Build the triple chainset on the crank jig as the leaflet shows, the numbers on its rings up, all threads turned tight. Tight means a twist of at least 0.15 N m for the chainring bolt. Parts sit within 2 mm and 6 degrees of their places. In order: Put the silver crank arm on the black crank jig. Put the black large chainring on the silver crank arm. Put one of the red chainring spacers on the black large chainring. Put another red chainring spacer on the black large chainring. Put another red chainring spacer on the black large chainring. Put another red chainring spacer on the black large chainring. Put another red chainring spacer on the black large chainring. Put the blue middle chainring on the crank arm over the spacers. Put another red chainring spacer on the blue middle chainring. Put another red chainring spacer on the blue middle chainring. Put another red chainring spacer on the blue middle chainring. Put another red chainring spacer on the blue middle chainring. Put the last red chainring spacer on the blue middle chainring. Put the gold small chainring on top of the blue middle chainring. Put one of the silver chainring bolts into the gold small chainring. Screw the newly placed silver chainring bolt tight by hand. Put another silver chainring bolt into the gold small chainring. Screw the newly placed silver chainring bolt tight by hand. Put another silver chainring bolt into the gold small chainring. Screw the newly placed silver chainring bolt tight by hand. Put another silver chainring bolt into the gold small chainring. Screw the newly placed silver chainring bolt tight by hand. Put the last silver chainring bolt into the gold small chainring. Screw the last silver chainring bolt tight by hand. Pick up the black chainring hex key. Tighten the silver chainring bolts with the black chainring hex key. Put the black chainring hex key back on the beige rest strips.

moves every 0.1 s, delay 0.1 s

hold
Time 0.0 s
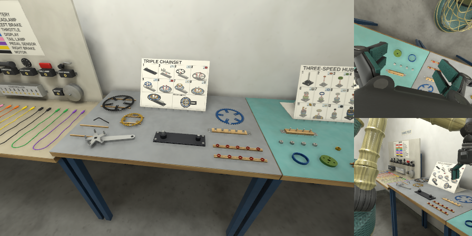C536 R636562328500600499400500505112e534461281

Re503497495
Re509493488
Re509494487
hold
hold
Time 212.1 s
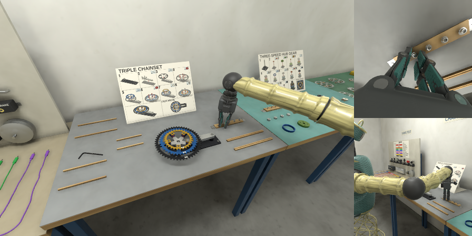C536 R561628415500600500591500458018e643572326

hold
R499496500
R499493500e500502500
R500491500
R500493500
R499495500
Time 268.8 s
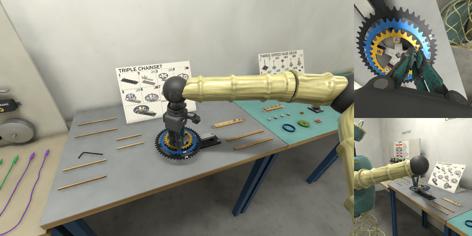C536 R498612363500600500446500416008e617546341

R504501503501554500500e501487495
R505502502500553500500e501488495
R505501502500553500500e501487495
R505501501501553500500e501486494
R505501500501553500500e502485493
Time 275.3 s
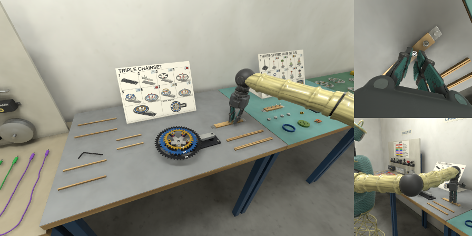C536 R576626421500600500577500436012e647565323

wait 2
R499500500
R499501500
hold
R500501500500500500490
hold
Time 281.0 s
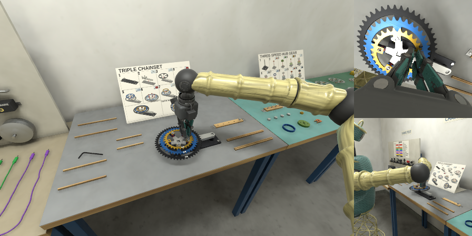C536 R507612378500600500592500540008e622557340

R495502499500547500500e496494501
R495502500500550500500e495492501
R495502501500551500500e495491501
R496502502500552500500e495492501
R496501503500552500500e497491500
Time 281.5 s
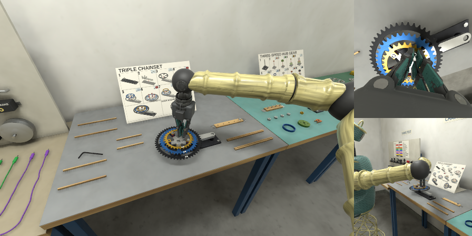C536 R505612379500600500589500455008e620553341

R497501503500545500500e497492500
R498501502501532500500
R499501502501522500500
R500501501500518500500e500499500
R500501501500517500500
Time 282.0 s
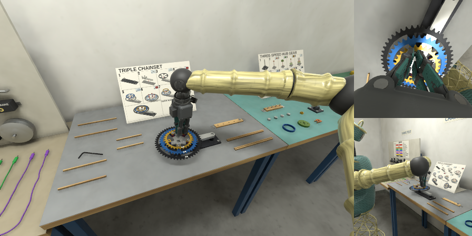C536 R503612380500600500544500410008e618548341

R500501502500517500500
R500501502500520500500e500497499
R500501503500533500500
R501501505500546500500e498492499
R502501505501552500500e499492498
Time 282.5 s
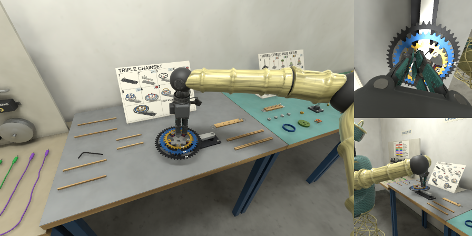C536 R503612381500600500497500400008e617546341

R502501505501554500500e499489497
R503501504501554500500e498488497
R504501503500553500500e499487496
R505501503500553500500e500487495
R505500502500554500500e500487495
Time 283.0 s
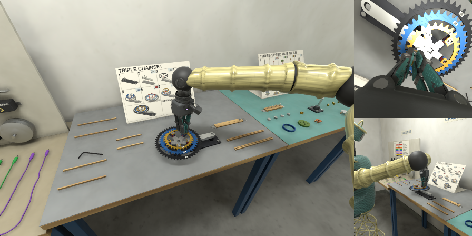C536 R505612384500600500414499449008e616540339

R505500501501553500500e500486495
R506500500501553499500e500485494
R505500499500553499500e500485494
R505500498500553500500e499486494
R504500497500552500500e499484493
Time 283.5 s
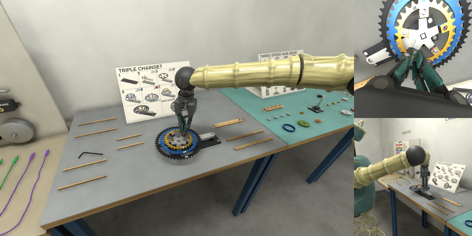C536 R507612384500600500411500546008e616533336

R503500496500551500500e498483493
R503500496500548500500e497483493
R502500496500539500500e497487495
R501500497500528499500e497490497
R500500499500515499500
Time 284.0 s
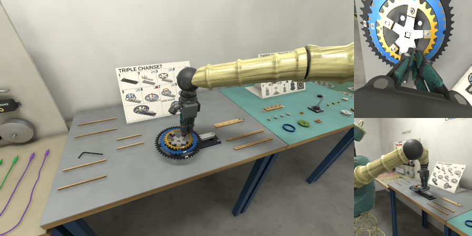C536 R509612382500600500475500597008e616525333

hold
hold
R499499501500487500510
R499499503500474500506e503510503
R498499503500462500500e504515505
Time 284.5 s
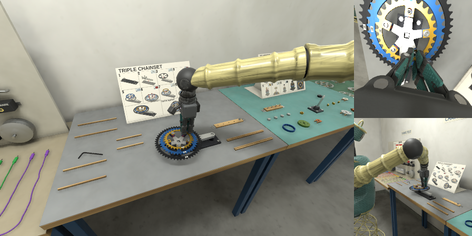C536 R509612382500600500470500596015e615523333

R497499503500452500500e504517506
R496499503500448500500e502516507
R496499503500447500500e501516507
R495500502500448500500e500515507
R495500501500448499500e499515507
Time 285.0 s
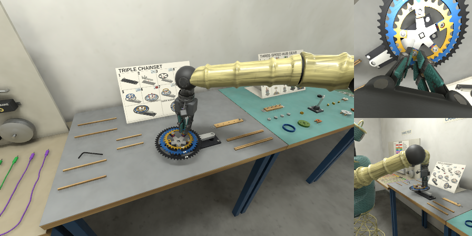C536 R507611384500600500407500536014e616532336

R495500500500447499500e499514506
R495500499499448500500e500513505
R495500498499448500500e500513505
R496500497500447500500e500513505
R496500497500448500500e501512504
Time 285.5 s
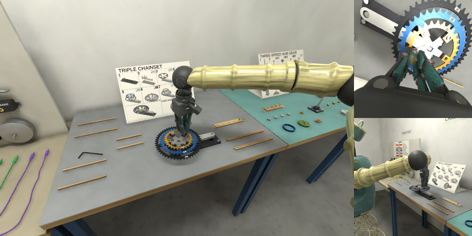C536 R505611383500600500419500441014e616539339

R497500496500447500500e502512503
R498501495500447499500e501512503
R498500495500448499500e503511502
R499500495500448500500e502511502
R501500495499448500500e504510501
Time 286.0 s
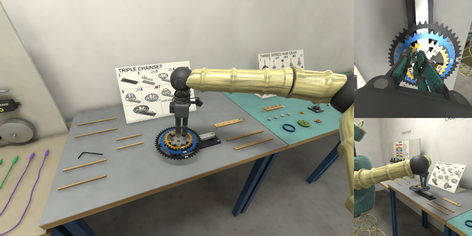C536 R503611381500600500505500400014e617546341

R502500495499447500500e504512501
R502500496500447500500e505511500
R503500497500448500500e504510500
R503500497500448500500e504510500
R504500498500449500500e503509500
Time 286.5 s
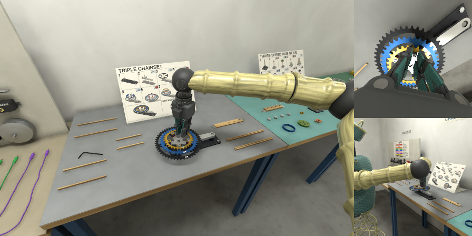C536 R505611379500600500586500449014e619552341

R504500499500450499500e504510500
R504500499500450499500e503509500
R504501500499450500496e503510500
R504501501499455500500e503509500
R503501502500464500500e502506500
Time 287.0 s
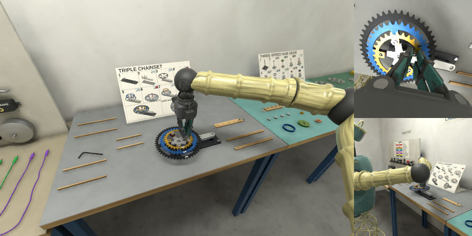C536 R507611379500600500592500540011e622557341

R502501501500477500500
R501501500500490500490
R499501500500505500500
R498501499500519500500e497498501
R497501499500532500500
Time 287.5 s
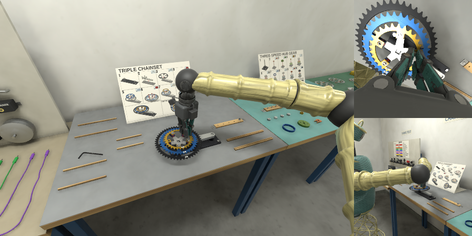C536 R508612379500600500581500558008e622559341

R496501499500542500500e496494501
R495501499500548500500e496494501
R495501500500551500500e496493501
R495501501501552500500e496493501
R496501502501552500500e495492501
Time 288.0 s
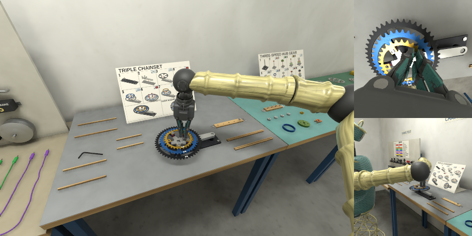C536 R505612379500600500598500478008e620555341

R496501503500552500500e496490500
R497501504500552500500e496490500
R498501504501551500500e495490500
R499501504501552500500e497490499
R499501505501552500500e497490499
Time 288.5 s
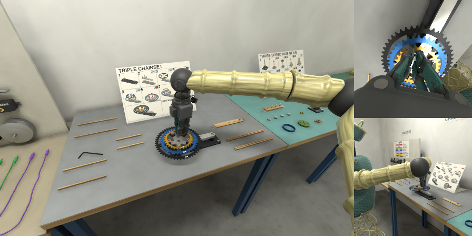C536 R504612380500600500545500411008e618550341

R500501505500552500500e498489498
R501501505500551500500e498489498
R502501504501551500500e499489497
R503501504501552500500e499489497
R504501503501552500500e500489496
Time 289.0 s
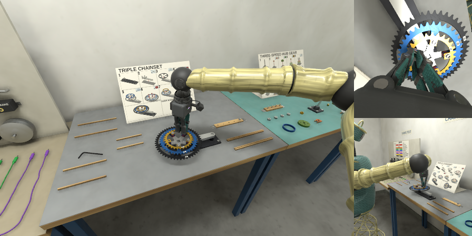C536 R504612383500600500443500418008e616544340

R505501503500552500500e500488496
R505501502500552500500e501487495
R505501501500552500500e500487495
R505501500500552499500e500487495
R505501499500551499500e499486495
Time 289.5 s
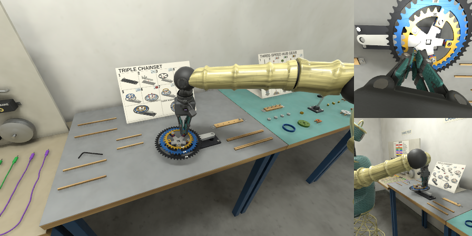C536 R506612384499600500400499502008e617537338

R505501498500551499500e499485494
R504500497500552500500e499485494
R504500496501552500500e498485494
R503500496500551500500e497484494
R502500496500547500500e496484494
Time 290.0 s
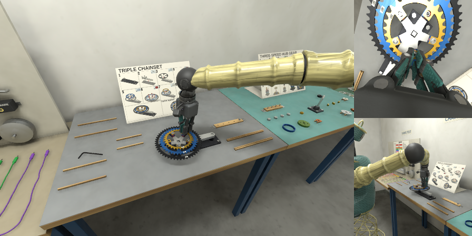C536 R508612383499600500445499584008e617530335

R501500497500538499500e496487496
R500500498500527499500
R500500499500513500500
hold
hold
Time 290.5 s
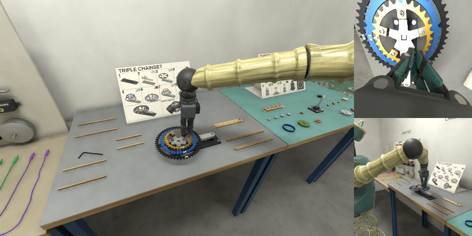C536 R509612381500600500493500600008e615524332

R500500501500488500510
R499499503500474500506e502510504
R498499504500462500500e503515506
R498500504500453499500e503517507
R497499503500449499500e502515506
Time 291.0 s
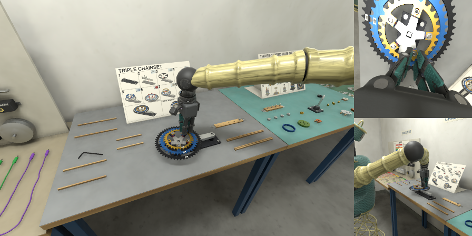C536 R508612383500600500452500588014e616527334

R496499502499447500500e502516506
R495499502500447500500e501515506
R495500502500447500500e501515506
R495500501500448499500e499514506
R495501500500448499500e499513506
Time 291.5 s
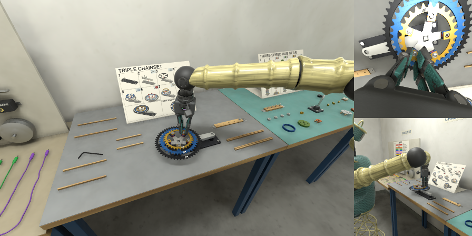C536 R506611384500600500401500517014e617535337

R495500499500447500500e499512505
R495500497499447500500e499512505
R496500497500448500500e500513504
R496500497500448500500e500512504
R498500496500447499500e501511503
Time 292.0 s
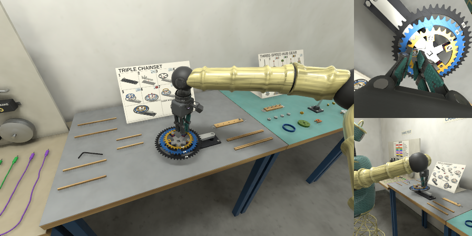C536 R504611383500600500439500421014e617542340

R498500495500447499500e502512503
R499501494499448500500e503512502
R500500495499447500500e503509501
R501500495500448500500e505510500
R502500495500448500500e505511500
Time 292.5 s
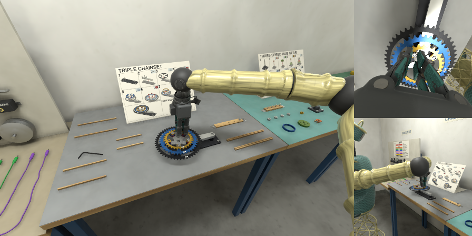C536 R504612380500600500533500406014e617548341

R503500496500447500500e504510500
R503500497500448500500e504510500
R503500498500449499500e504509500
R504500498500449499500e504510500
R504501499499449500500e504511500
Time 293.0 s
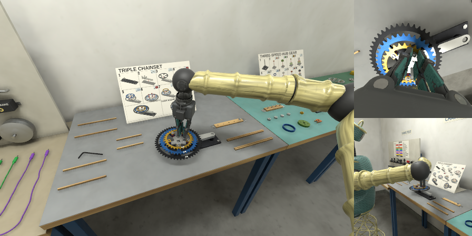C536 R505612379500600501597500475014e620554341

R504501500499450500496e503509500
R504500501500456500500e504507499
R503500501500464500500e503505499
R502501501500477499500
R501502500500490499490
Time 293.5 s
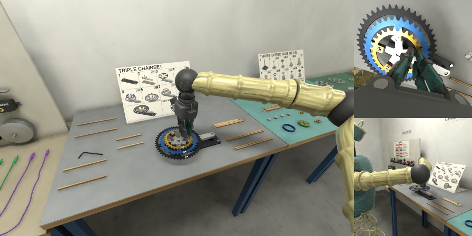C536 R508612379500600500586500552010e622558341

R499501500500505500500e501502500
R498501499500520500500e499501501
R497501499500533500500
R496501499500544500500e498493500
R495501500500549500500e496494501
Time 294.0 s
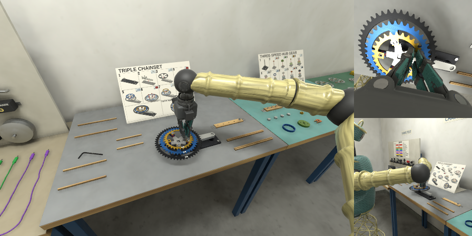C536 R507612379500600500595500531008e621557341

R495501501500551500500e496492501
R495501501501551500500e497490500
R496501502501551500500e496490500
R496501503501552500500e497492500
R497501504500553500500e496491500
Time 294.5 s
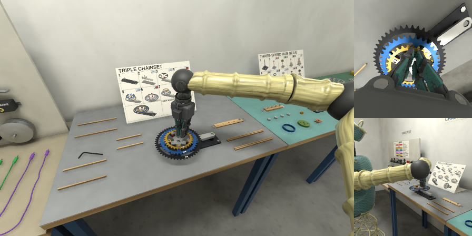C536 R504612379500600500581500441008e619553341

R498501505500552501500e495490500
R499501505501552501500e497490499
R499501505501552500500e497491499
R500501505501553500500e496490499
R501501505501553500500e498489498
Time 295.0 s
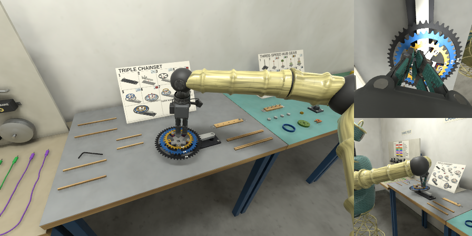C536 R503612381500600500496500400008e617548341

R502501505501552500500e499489497
R503501504500553500500e499489497
R504501503500553500500e500489496
R504501502501553500500e502488495
R505501502501553500500e501488495
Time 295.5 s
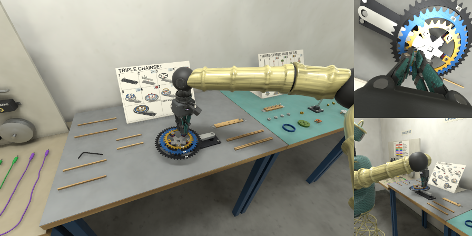C536 R505612384500600500409500458008e617541340

R505501501500552500500e500487495
R505501500500552500500e501486494
R505501499501552499500e499486495
R504501498501553499500e500485494
R504501497500553500500e499485494
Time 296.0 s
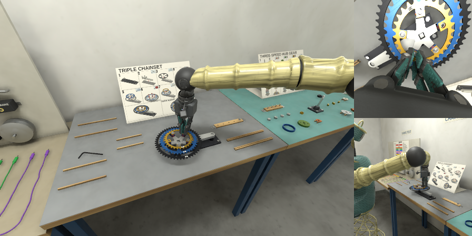C536 R507612384500600500410500544008e617535337

R503501496500553500500e499483493
R503501496500550500500e497484494
R502500496500541500500e497487495
R501500498500529500500e497491497
R500500499500515499500
